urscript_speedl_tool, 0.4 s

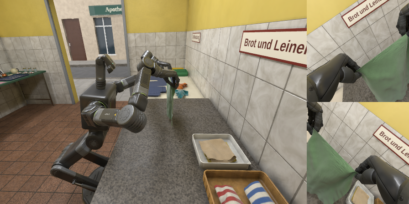R 113 283 858, 38 92 14, 87 -40 30, 0, tips 13 47 123, 21 52 126, 3 53 126, -13 47 121, -28 49 109. L 107 285 1094, 36 91 -20, -90 40 18, 0, tips 14 -44 124, 22 -50 126, 5 -48 125, -12 -46 122, -28 -49 110. Base. Camera 604, -1 41 91, 100 3 0

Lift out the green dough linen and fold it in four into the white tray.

speedl(in_tool([0.001, -0.012, 0.012, 0.00, 0.00, 0.00]), a=5) # right
rq_move(255) # right
set_thumb([0.000, 0.000, 0.000]) # right
set_index([0.000, 0.000, 0.000]) # right
set_middle([0.000, 0.000, 0.000]) # right
set_ring([0.000, 0.000, 0.000]) # right
set_little([0.000, 0.000, 0.000]) # right
speedl(in_tool([-0.001, 0.012, 0.012, 0.01, -0.02, 0.01]), a=5) # left
rq_move(255) # left
set_thumb([0.000, 0.000, 0.000]) # left
set_index([0.000, 0.000, 0.000]) # left
set_middle([0.000, 0.000, 0.000]) # left
set_ring([0.000, 0.000, 0.000]) # left
set_little([0.000, 0.000, 0.000]) # left
set_base([0.000, 0.000, 0.000])
